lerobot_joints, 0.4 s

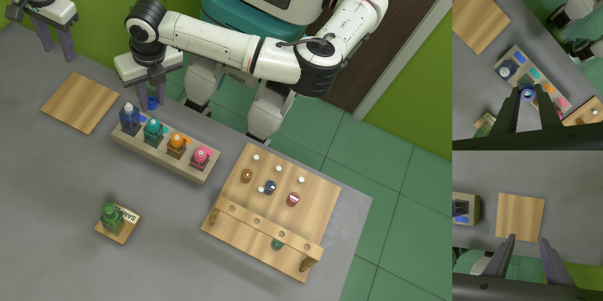R joints 91 64 -80 106 -86 101 -140, 433 -324 188, 0 0 -100, 6 -100 0, 47. L joints 102 0 -94 80 -77 89 138, 428 -68 184, -1 0 -100, -86 52 1, 29. Torso joints 379. Base. Camera 869 256 1008, -46 -13 -88, -49 86 13
{"right_j1.pos": 91.1, "right_j2.pos": 63.8, "right_j3.pos": -79.7, "right_j4.pos": 106.5, "right_j5.pos": -86.3, "right_j6.pos": 100.8, "right_j7.pos": -140.4, "right_grip.pos": 37, "left_j1.pos": 102.1, "left_j2.pos": 0.1, "left_j3.pos": -93.9, "left_j4.pos": 79.6, "left_j5.pos": -77.0, "left_j6.pos": 88.6, "left_j7.pos": 137.7, "left_grip.pos": 22, "t1.pos": 378.9, "forward.pos": 0.0, "left.pos": 0.0, "turn_left.pos": 0.0}

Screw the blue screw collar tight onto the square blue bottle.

{"right_j1.pos": 91.1, "right_j2.pos": 63.8, "right_j3.pos": -79.6, "right_j4.pos": 106.5, "right_j5.pos": -86.2, "right_j6.pos": 100.8, "right_j7.pos": -140.4, "right_grip.pos": 37, "left_j1.pos": 102.6, "left_j2.pos": -13.5, "left_j3.pos": -95.0, "left_j4.pos": 60.1, "left_j5.pos": -75.3, "left_j6.pos": 89.2, "left_j7.pos": 156.2, "left_grip.pos": 15, "t1.pos": 378.9, "forward.pos": -0.1, "left.pos": 0.0, "turn_left.pos": 0.0}
